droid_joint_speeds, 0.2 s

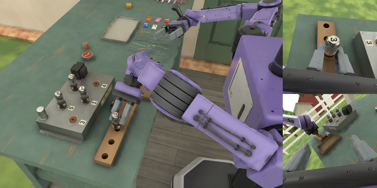R joints 87 123 77 114 19 -72 119, 376 -417 124, 61 79 -7, 71 -58 -41, 94. L joints 115 -14 54 76 -31 -136 17, 500 36 66, 26 78 -57, 95 -32 0, 28. Torso joints 615. Camera 351 507 697, 10 -69 -72, -99 -14 0

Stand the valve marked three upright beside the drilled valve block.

[0.00, 0.00, 0.00, 0.00, 0.00, 0.00, 0.00, 0.00, -0.10, -0.03, -0.04, -0.04, -0.08, 0.06, 0.00, 1.00, 0.000]
